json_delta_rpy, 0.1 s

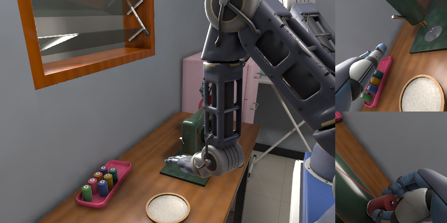R 673 -498 251, 0 0 -100, 100 5 0, 22, tips 13 20 104, 18 55 105, 3 55 105, -10 50 102. L 577 -33 139, 17 -11 -98, -83 52 -21, 25, tips 47 -87 62, 22 -120 81, 3 -129 86, -15 -122 82. Camera 349 555 608, 42 -83 -36, -89 -45 0

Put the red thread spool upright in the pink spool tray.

{"right": {"grip": 0.07, "index": {"index_x": 0.0, "index_y": -1.2, "index_z": -0.2}}, "left": {"grip": 0.31}}
